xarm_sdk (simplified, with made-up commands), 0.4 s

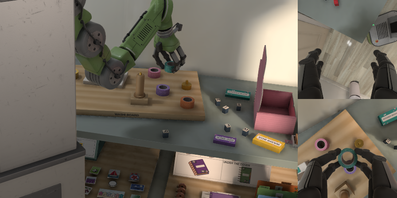R 237 -723 941, 10 -34 -94, -96 -29 0, 31, tips 19 -22 146, 18 25 146, -18 25 146, -18 -23 146. L 527 -25 986, 5 -12 -99, -93 35 -9, 126, tips 18 74 147, 18 -74 147, -18 -74 147, -18 74 147. Base. Camera -1071 347 1707, 70 -53 -48, -57 -82 6
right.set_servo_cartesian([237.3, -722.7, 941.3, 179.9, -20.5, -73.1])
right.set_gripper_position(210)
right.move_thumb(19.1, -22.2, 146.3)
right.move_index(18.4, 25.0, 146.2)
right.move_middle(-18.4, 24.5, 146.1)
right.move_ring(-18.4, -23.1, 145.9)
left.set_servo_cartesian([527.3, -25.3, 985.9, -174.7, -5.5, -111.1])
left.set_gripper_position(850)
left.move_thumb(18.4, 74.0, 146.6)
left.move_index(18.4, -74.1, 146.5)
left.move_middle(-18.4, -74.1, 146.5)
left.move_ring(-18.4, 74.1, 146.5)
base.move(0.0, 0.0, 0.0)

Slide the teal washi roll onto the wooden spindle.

right.set_servo_cartesian([220.4, -634.9, 978.4, 180.3, -19.9, -72.1])
right.set_gripper_position(111)
right.move_thumb(18.8, -5.7, 140.3)
right.move_index(18.4, 1.4, 138.2)
right.move_middle(-18.4, 2.1, 138.2)
right.move_ring(-18.4, -1.5, 138.0)
